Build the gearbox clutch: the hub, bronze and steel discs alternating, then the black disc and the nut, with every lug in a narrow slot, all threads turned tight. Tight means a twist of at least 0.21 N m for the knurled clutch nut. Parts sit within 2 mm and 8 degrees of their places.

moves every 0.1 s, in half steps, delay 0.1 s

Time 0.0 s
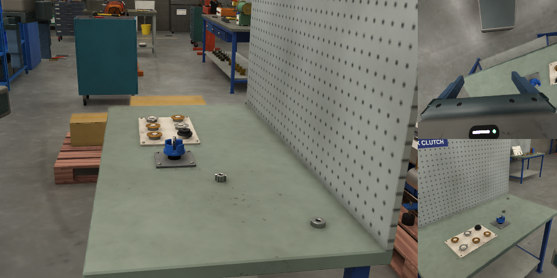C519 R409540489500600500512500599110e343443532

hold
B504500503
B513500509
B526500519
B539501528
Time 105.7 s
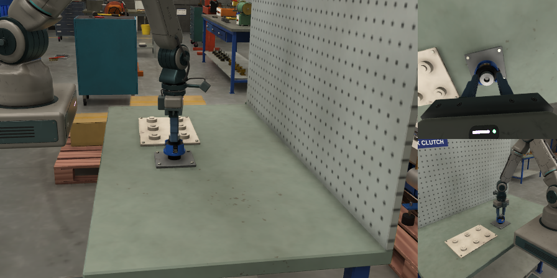C519 R477605562501600500513500401042e448468533

R502500498500408500500
R500502500500428500500
R500500500500458500500
hold
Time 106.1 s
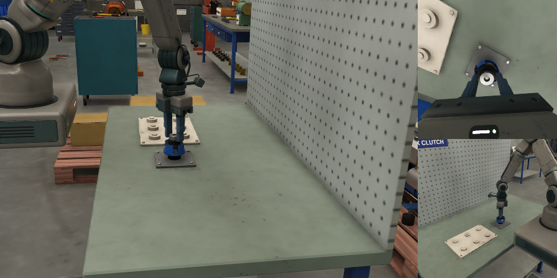C519 R477605562501600500572500430042e449471525

R500500500
R500500500500502500460
R500500500500502500460
R500500500500500500464
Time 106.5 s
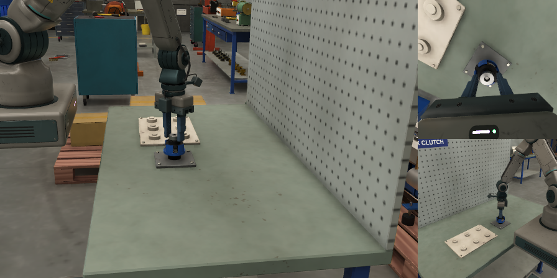C519 R477605562501600500576500435030e449471525

hold
hold
hold
R500500500500528500500
R500500500500556500500
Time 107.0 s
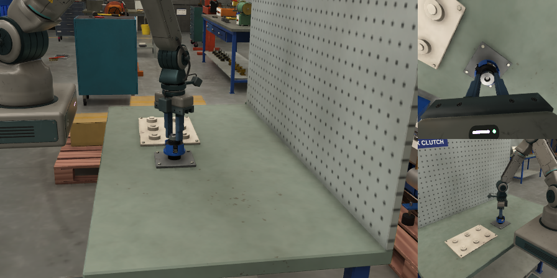C519 R477605562501600500575500434030e449471525

R500500500500584500500
R500500500500600500500
R500500500502610500500
R500500498502610500500
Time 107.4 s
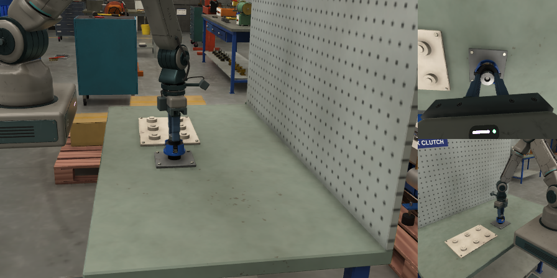C519 R477605562500600500522500402030e448469531

R502500498502610498500
R502500498502610498500
R502500498502612498500
R500500498502612500500
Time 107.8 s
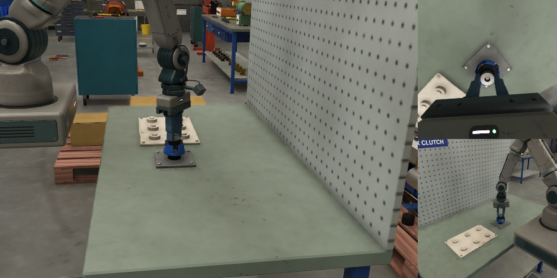C519 R477605562500600500445500416030e447466540

R500500498502610498500
R500500498502610498500
R500500498500610498500
R500500498500610498500
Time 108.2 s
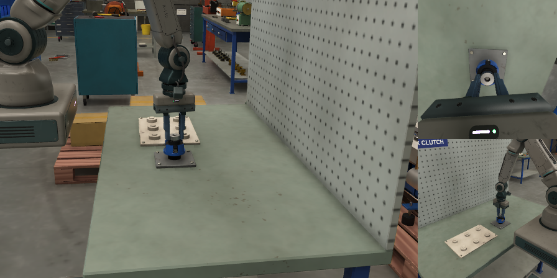C519 R477605562500600500402500481030e446465547

R500500498500610498500
R500500498502610498500
R500500498502610498500
R498500498500610500500
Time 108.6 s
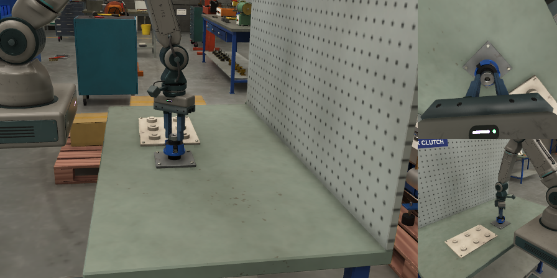C519 R477605562501600501418500557030e445465554

R498500498500612500500e492500542
R498498498500612500500
R498498498502610500500
R498498498502610500500
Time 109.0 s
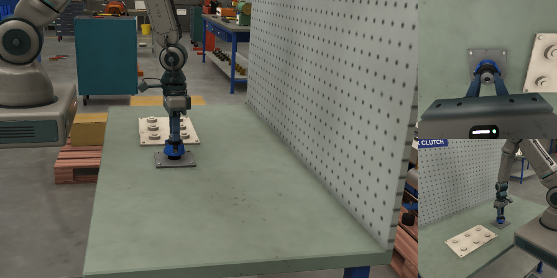C519 R477605562501600500485500599029e443465562

R498498500502610500500
R498498500502610500500
R498498500502610500500
R498498500504610498500
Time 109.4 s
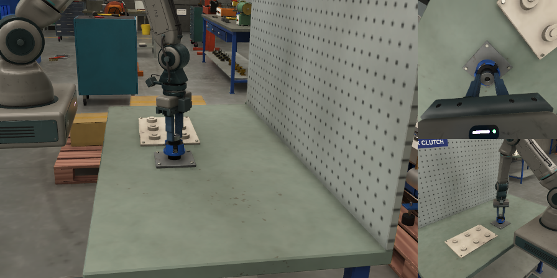C519 R477605562500600499560500580029e442466570

R498498502504610498500
R500498502502608498500e490512545
R500498502502608498500
R500498502502610498500
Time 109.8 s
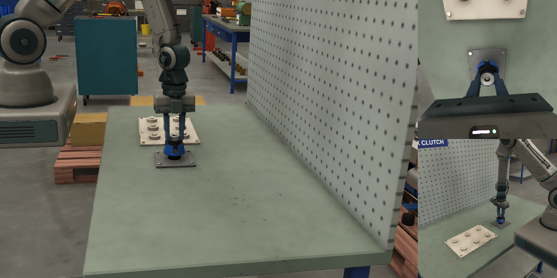C519 R477605562500600500599500513029e440468579

R500498502502610498500
R500498502502610498500
R500498502502610498500
R500498502502610498500
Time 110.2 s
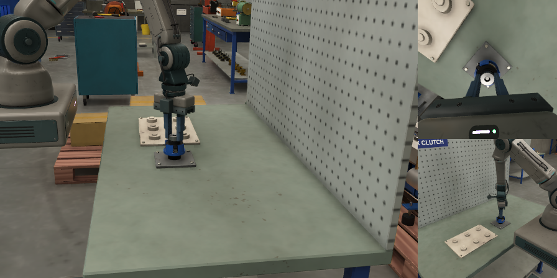C519 R477605562500600500578500438029e438472588

R502498502502610498500
R502498502502610498500e490524541
R502498502502610498500
R502498502502606498500
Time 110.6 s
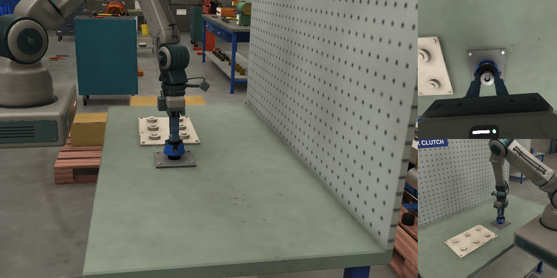C519 R477605562500600500511500401029e436476596

R500500500500500500500
hold
hold
hold
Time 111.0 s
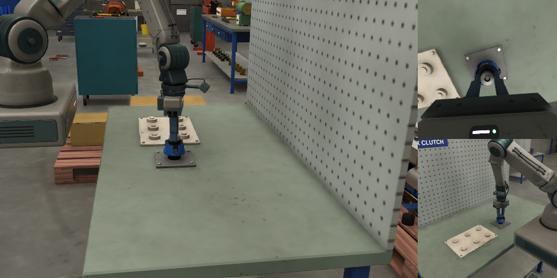C519 R477605562500600500499500400029e436477598

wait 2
R500500500500500500500
R500500500500504500500
R500500500500506500500
hold
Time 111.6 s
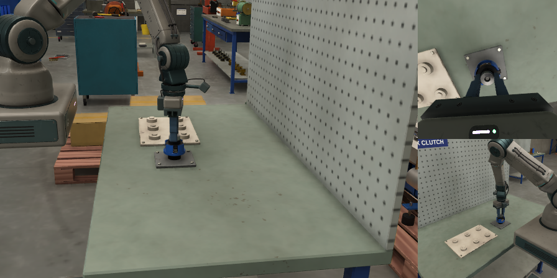C519 R477605562500600500499500400029e436477598

hold
R500500500500502500516
hold
hold
